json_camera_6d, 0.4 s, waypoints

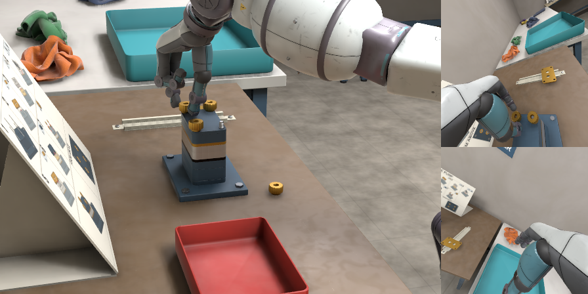R 56 -595 1699, -1 92 40, -99 4 -12, 119, tips 21 -14 152, 30 130 154, 6 130 155. L -64 -81 1303, -2 92 39, 68 29 -67, 16, tips 21 -33 153, 23 -83 155, 9 -54 91. Camera 585, 1 -92 -40
{"right": {"position": [0.056, -0.595, 1.699], "rotation": [0.130, 0.401, -0.907, -0.991, 0.040, -0.124], "gripper": 0.119, "thumb": [0.021, -0.014, 0.152], "index": [0.030, 0.130, 0.154], "middle": [0.006, 0.130, 0.155]}, "left": {"position": [-0.064, -0.081, 1.303], "rotation": [0.729, -0.257, 0.635, 0.685, 0.295, -0.667], "gripper": 0.016, "thumb": [0.021, -0.033, 0.153], "index": [0.023, -0.083, 0.155], "middle": [0.009, -0.054, 0.091]}}

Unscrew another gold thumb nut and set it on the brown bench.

{"right": {"position": [0.056, -0.595, 1.699], "rotation": [0.131, 0.401, -0.907, -0.991, 0.044, -0.124], "gripper": 0.119, "thumb": [0.021, -0.014, 0.152], "index": [0.030, 0.130, 0.154], "middle": [0.006, 0.130, 0.155]}, "left": {"position": [-0.065, -0.083, 1.304], "rotation": [1.000, 0.008, 0.012, 0.008, 0.396, -0.918], "gripper": 0.015, "thumb": [0.022, -0.033, 0.153], "index": [0.023, -0.083, 0.155], "middle": [0.008, -0.055, 0.093]}}
